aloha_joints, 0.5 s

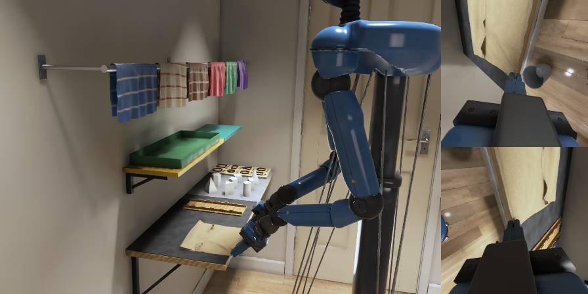R joints -45 -23 99 -41 -50 -23, 367 -86 778, 70 -2 -72, 72 -2 70, 2. L joints -27 -28 102 -31 -37 -45, 371 142 777, 69 -1 -72, -72 2 -69, 2. Torso joints 738. Base. Camera 106 1441 1468, 24 -95 -22, -97 -25 2
[-0.479, -0.494, 1.774, -0.543, -0.644, -0.782, 0.02, -0.789, -0.410, 1.726, -0.721, -0.870, -0.407, 0.02, 0.738, 0.000, 0.000, 0.000]

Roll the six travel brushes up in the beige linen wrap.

[-0.461, -0.509, 1.862, -0.344, -0.815, -0.963, 0.04, -0.774, -0.422, 1.812, -0.513, -0.995, -0.577, 0.02, 0.738, 0.000, 0.000, 0.000]
